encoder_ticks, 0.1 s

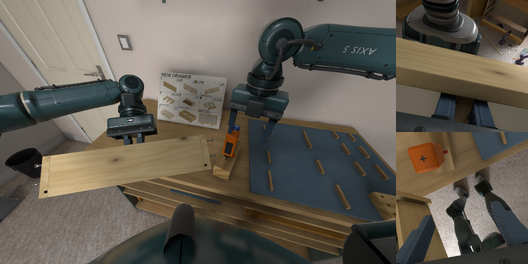R joints 116 47 -97 116 -65 92 102, 365 -162 303, -5 3 -100, -53 -85 0, 75. L joints 94 35 -96 93 144 -109 -110, 319 129 267, -82 -9 -56, -9 100 -2, 14. Torso joints 465. Base. Head -5 42. Camera 109 -7 550, 74 -7 -67, -9 -100 0
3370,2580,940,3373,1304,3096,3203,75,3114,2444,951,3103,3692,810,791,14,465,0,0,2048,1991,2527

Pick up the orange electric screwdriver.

3368,2580,939,3371,1303,3095,3201,75,3117,2442,952,3099,3689,809,790,0,465,33,-3,2048,1989,2527
